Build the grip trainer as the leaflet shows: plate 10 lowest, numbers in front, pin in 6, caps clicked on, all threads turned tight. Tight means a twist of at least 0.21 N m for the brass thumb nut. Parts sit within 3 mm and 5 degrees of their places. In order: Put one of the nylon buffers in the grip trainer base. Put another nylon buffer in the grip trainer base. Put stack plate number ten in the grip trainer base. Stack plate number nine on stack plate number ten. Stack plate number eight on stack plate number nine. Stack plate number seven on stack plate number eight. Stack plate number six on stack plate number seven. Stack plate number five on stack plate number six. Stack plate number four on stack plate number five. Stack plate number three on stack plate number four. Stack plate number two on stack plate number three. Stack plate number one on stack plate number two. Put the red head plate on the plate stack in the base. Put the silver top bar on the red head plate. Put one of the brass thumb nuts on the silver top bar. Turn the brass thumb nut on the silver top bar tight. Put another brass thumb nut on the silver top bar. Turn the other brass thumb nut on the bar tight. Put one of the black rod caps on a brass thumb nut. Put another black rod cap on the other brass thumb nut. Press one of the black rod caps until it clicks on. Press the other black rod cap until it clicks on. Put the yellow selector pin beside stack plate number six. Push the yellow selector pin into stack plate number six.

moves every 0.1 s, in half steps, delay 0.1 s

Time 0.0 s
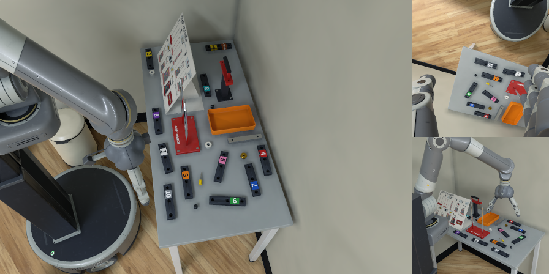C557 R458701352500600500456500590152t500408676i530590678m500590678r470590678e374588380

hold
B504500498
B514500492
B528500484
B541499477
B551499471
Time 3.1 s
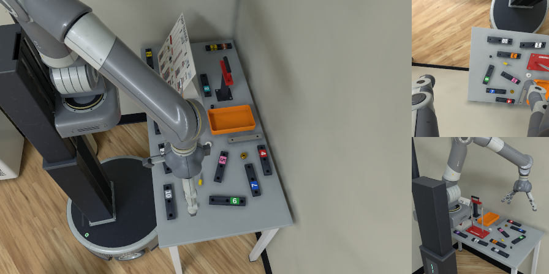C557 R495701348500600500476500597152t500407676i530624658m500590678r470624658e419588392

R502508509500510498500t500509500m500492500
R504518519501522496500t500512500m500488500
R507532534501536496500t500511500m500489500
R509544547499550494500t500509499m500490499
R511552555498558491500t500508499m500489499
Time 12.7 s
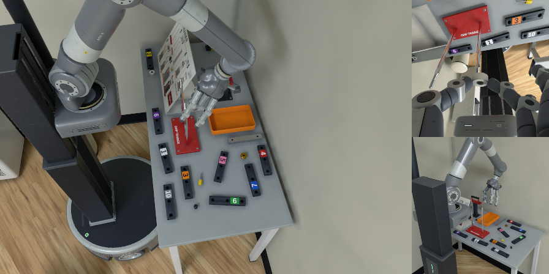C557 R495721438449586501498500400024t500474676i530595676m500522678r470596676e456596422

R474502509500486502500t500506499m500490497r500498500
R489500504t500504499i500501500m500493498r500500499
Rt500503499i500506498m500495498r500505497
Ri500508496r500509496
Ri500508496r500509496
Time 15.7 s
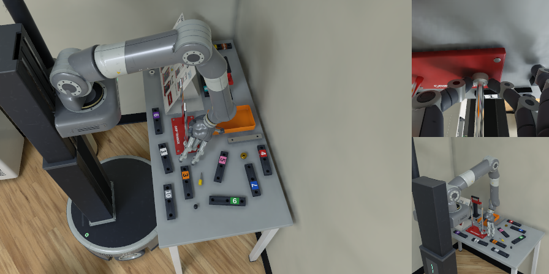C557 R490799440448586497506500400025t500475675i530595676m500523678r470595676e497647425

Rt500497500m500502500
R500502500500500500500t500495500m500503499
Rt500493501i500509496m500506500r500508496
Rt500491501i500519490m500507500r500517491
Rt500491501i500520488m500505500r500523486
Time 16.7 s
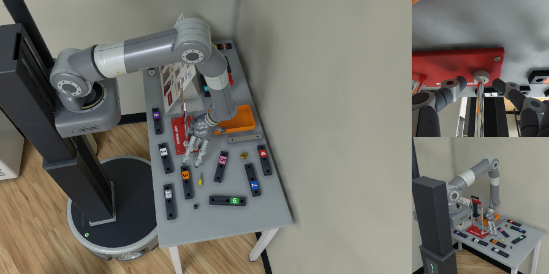C557 R493794440449586496508500400046t500462676i530622659m500531678r470622659e495641426

R518394514500470500500i500502498r500504496
R509382518500460500500
R502374521500452502500e440412533
R500370522498450502500r500504496e435416528
R500370520498450502500
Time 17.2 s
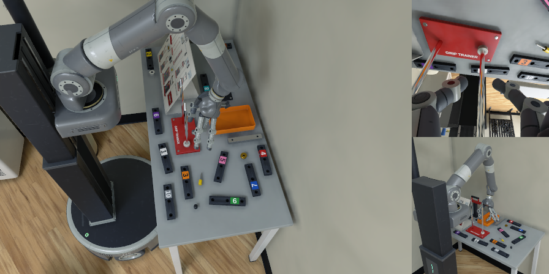C557 R496763445454586479541500409043t500466676i530625657m500532678r470622660e480617434

R500370522500448502500
R498370520499448504500
R495376525497448504500
R487394536498442502500
R475422552498434502500
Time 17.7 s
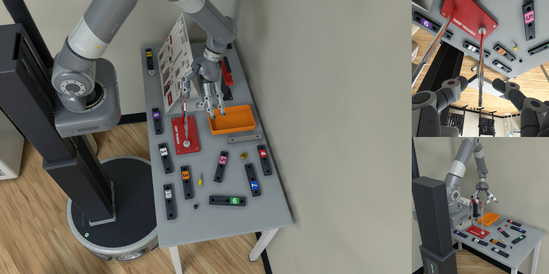C557 R496728451470586460580500440043t500466676i530625657m500532678r470622660e457598438

R457458573498424502500
R445486589498416502500
R437502597498412502500e461488533
R434508601500410500500e465492532
R435510599500410500500
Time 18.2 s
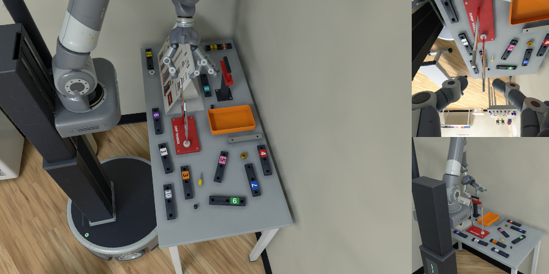C557 R483721473507586449599500514043t500466676i530625657m500532678r470622660e443592447

R435512597500410500500
R438516595500412500500
R440528592502416500500
R444550584502422502500
R449570577502428502500
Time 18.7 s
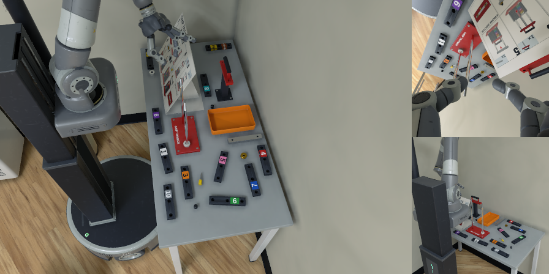C557 R466726500544585472555500584043t500466676i530625657m500532678r470622660e437593457

R454586574502432500500
R455596572502434500500e527552577
R453598570502434500500e526560581
R455598568502434500500
R457598569502434502500
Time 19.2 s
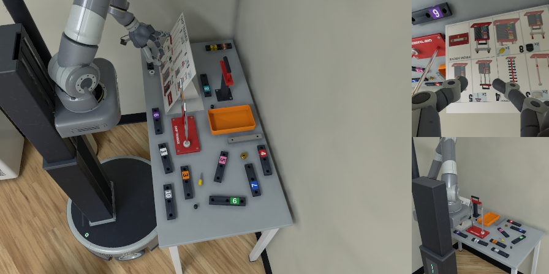C557 R453751522552585503492501600043t500466676i530625657m500532678r470622660e442608479

R459598569502434502500
R459598569502434500500
R462596568504436501500
R464592566504438501500
R470580557502446500500
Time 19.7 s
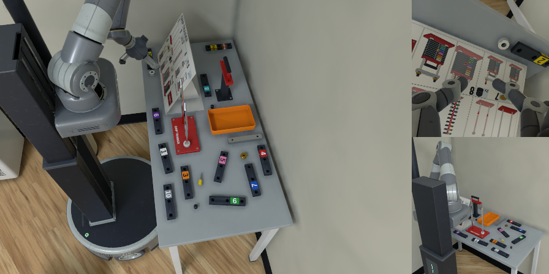C557 R440778542539586533435501576043t500466676i530625657m500532678r470622660e444629498

R481560541502460500500
R491536525502476500500
R502516509502490500500
R504504501
hold
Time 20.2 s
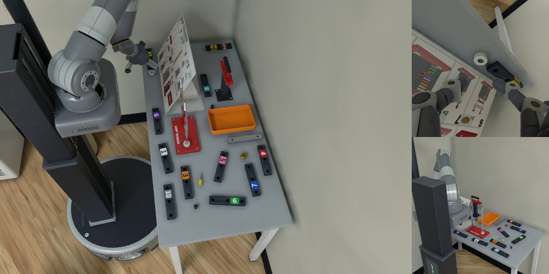C557 R435789550529585543417500555043t500466676i530625657m500532678r470622660e446638502

hold
hold
R502512500
R504526501
R504540499
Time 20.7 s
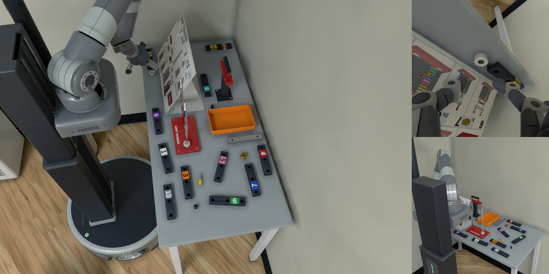C557 R436792551529585543417500556043t500466676i530625657m500532678r470622660e447641503

R504546499
R502542498
R500534498
R500522500
R500512500
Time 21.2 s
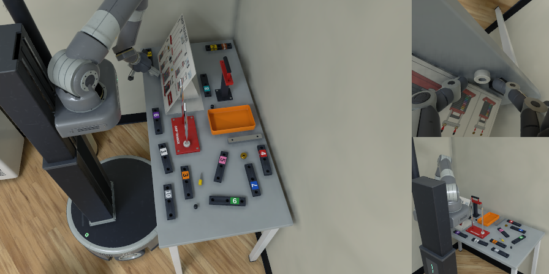C557 R436802551529585543417500556043t500466676i530625657m500532678r470622660e448651507

hold
hold
R500502500500500502500t500504500m500496500r500503497
Rt500512500m500489500
Rm500489500
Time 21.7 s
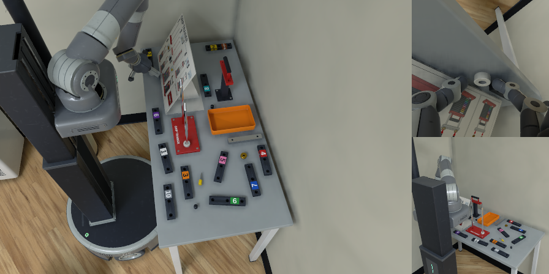C557 R437803550529586543417500556037t500468676i530625657m500528678r470621660e449651507

Rt500503499i500499501m500497499r500503497
Rt500506498i500495505m500493498r500501499
Rt500508497i500493506m500489496r500496503
Ri500493506r500493505
Ri500492506r500493505
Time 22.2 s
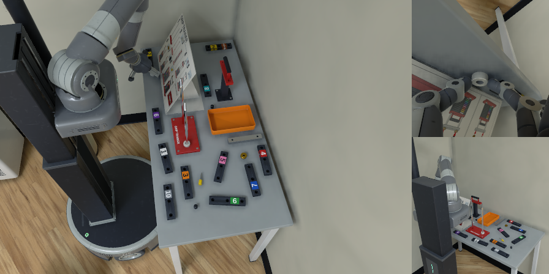C557 R437803550529586543417500556025t500473675i530619662m500522677r470614666e449651507

Ri500492506r500496503
Ri500492506r500499500
Ri500492505r500501499
R498500500i500492505
R498492500i500493504r500503498
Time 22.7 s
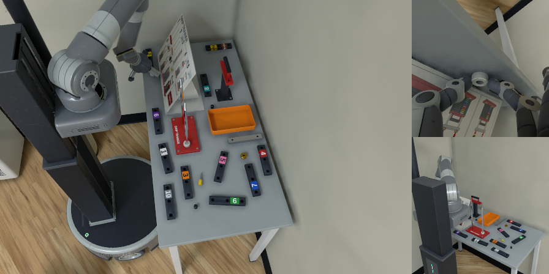C557 R436803550529586543417500556025t500474675i530607670m500522677r470604673e449651507

R500482500i500493504
R501468496500504500500t500505499i500494503m500495499
R504454491500512500500t500503500i500497501m500498500r500506496
R510440482500532500500i500501499r500508495
R515432468500552500500i500504497r500508494
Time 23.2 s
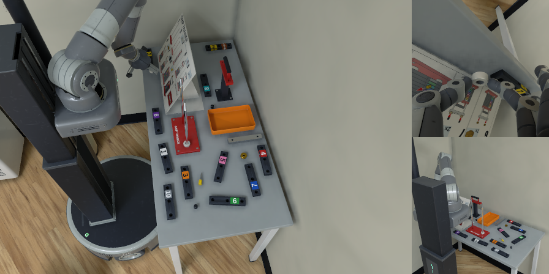C557 R438793548533586539424499565026t500474676i530600674m500523678r470607671e447642503

R521426455500570500500t500504499i500504498m500495498e473438480
R527422448498584500500i500501499m500493498r500502498e480442476
R528422444498590500500t500505498i500497502m500492497r500495503
R528422442498592500500t500506498i500494503m500491497r500492505
R528422442498592500500t500507498i500494503m500490497r500492505
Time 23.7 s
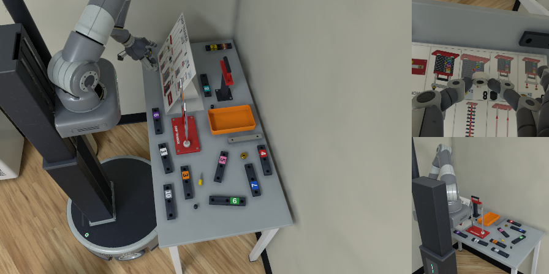C557 R445771533551586506491499600025t500474676i530601673m500522677r470608670e445626495

R530420443498592500500i500495502r500492505
R532420443498592502500t500508498i500497502m500489497r500493503
R534420444498592502500i500498501e534468446
R534422444498592500500e534470444
R534424444498590500500r500496502e528468440
